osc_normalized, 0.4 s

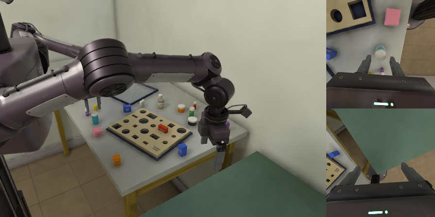R 629 -166 261, 0 0 -100, 0 -100 0, 110. L 231 456 95, 0 0 -100, -94 -34 0, 50. Base. Camera 361 -721 771, 17 84 -51, 98 -19 2

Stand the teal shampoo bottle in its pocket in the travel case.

[0.002, 0.001, -0.001, 0.000, 0.000, 0.000, -1.00, -0.004, 0.003, -0.008, 0.000, 0.000, 0.000, 0.10, 0.000, 0.000, 0.000]
